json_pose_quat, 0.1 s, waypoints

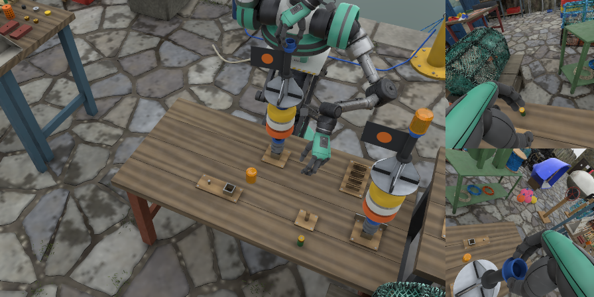R 371 80 646, 0 0 -100, 65 -76 0, 32, tips 15 21 124, 24 67 125, 6 70 125, -10 43 56, -22 41 51. L 609 257 311, 23 -36 -90, -86 -51 -1, 44, tips 15 -18 125, 24 -76 126, 6 -77 126, -10 -40 66, -21 -39 59. Base. Camera 1598 433 1523, -58 -30 -76, -44 90 -2
{"right": {"position": [0.371, 0.080, 0.646], "rotation": [0.001, -0.937, -0.349, 0.000], "gripper": 0.032, "thumb": [0.015, 0.021, 0.124], "index": [0.024, 0.067, 0.125], "middle": [0.006, 0.070, 0.125], "ring": [-0.010, 0.043, 0.056], "little": [-0.022, 0.041, 0.051]}, "left": {"position": [0.609, 0.257, 0.311], "rotation": [0.104, 0.848, -0.483, 0.192], "gripper": 0.044, "thumb": [0.015, -0.018, 0.125], "index": [0.024, -0.076, 0.126], "middle": [0.006, -0.077, 0.126], "ring": [-0.010, -0.040, 0.066], "little": [-0.021, -0.039, 0.059]}, "base": [0.000, 0.000, 0.000]}

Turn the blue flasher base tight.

{"right": {"position": [0.371, 0.079, 0.645], "rotation": [0.001, -0.807, -0.591, 0.001], "gripper": 0.039, "thumb": [0.016, 0.017, 0.124], "index": [0.024, 0.071, 0.126], "middle": [0.006, 0.075, 0.125], "ring": [-0.010, 0.044, 0.055], "little": [-0.021, 0.042, 0.052]}, "left": {"position": [0.610, 0.257, 0.311], "rotation": [0.104, 0.849, -0.482, 0.190], "thumb": [0.015, -0.017, 0.125], "ring": [-0.010, -0.041, 0.066]}, "base": [0.001, -0.001, 0.000]}
